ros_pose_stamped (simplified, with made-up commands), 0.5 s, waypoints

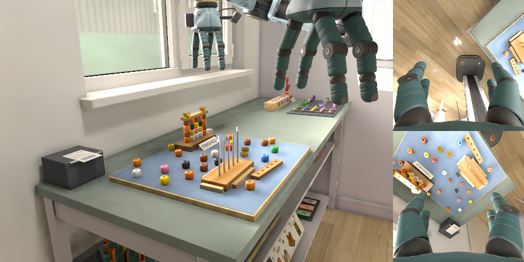R 474 -245 302, 0 0 -100, 0 100 0, 112, tips 19 -66 131, 19 66 131, -19 66 131, -19 -66 131. L 446 185 289, 0 0 -100, 0 -100 0, 112, tips 19 66 131, 19 -66 131, -19 -66 131, -19 66 131. Base. Camera 684 526 337, -21 -94 -26, -97 23 -4
right_pose: {position: {x: 0.4740, y: -0.2448, z: 0.3024}, orientation: {x: 0.000, y: -1.000, z: 0.000, w: 0.001}}
right_gripper: {position: 0.1117}
right_thumb: {thumb_x: 0.0186, thumb_y: -0.0658, thumb_z: 0.1312}
right_index: {index_x: 0.0186, index_y: 0.0657, index_z: 0.1312}
right_middle: {middle_x: -0.0186, middle_y: 0.0657, middle_z: 0.1312}
right_ring: {ring_x: -0.0186, ring_y: -0.0657, ring_z: 0.1312}
left_pose: {position: {x: 0.4463, y: 0.1849, z: 0.2888}, orientation: {x: 1.000, y: 0.000, z: -0.001, w: 0.000}}
left_gripper: {position: 0.1117}
left_thumb: {thumb_x: 0.0186, thumb_y: 0.0661, thumb_z: 0.1310}
left_index: {index_x: 0.0186, index_y: -0.0661, index_z: 0.1311}
left_middle: {middle_x: -0.0186, middle_y: -0.0661, middle_z: 0.1310}
left_ring: {ring_x: -0.0186, ring_y: 0.0661, ring_z: 0.1310}
base: {forward: 0.0000, left: 0.0000, turn_left: 0.000}

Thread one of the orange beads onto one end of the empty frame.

right_pose: {position: {x: 0.4935, y: -0.2294, z: 0.2514}, orientation: {x: 0.054, y: -0.999, z: 0.000, w: 0.002}}
right_gripper: {position: 0.0903}
right_thumb: {thumb_x: 0.0186, thumb_y: -0.0520, thumb_z: 0.1313}
right_index: {index_x: 0.0186, index_y: 0.0522, index_z: 0.1314}
right_middle: {middle_x: -0.0186, middle_y: 0.0522, middle_z: 0.1314}
right_ring: {ring_x: -0.0186, ring_y: -0.0522, ring_z: 0.1314}
left_pose: {position: {x: 0.4460, y: 0.1847, z: 0.2890}, orientation: {x: 1.000, y: 0.000, z: 0.000, w: 0.000}}
